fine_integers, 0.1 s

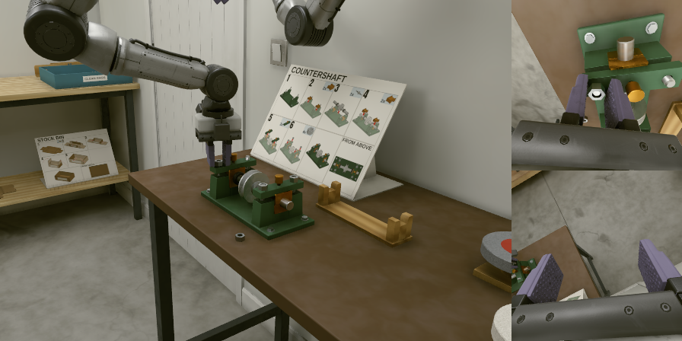R 593 -162 454, 25 72 -64, 94 -34 -1, 94. L 196 85 103, 0 0 -100, -33 -94 0, 24. Base. Camera -651 594 437, 76 -55 -34, -58 -81 2
59272,-16203,45447,-20245,-14175,-9347,9400,19615,8497,10313,30954,-5327,-30,2411,0,0,0

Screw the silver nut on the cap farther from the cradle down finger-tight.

59278,-16197,45461,-20249,-14175,-9349,9400,19615,8498,10313,31298,2592,-26,2411,4,1,0
